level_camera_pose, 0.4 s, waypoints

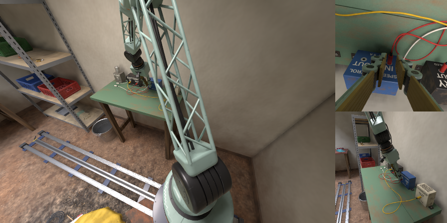R -180 550 914, 13 91 39, -94 0 33, 24. Base. Camera 628, 0 70 71, 100 0 0
R455637479513591539406500533024 B500500500

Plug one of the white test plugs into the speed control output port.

R445631480505591541401500513024
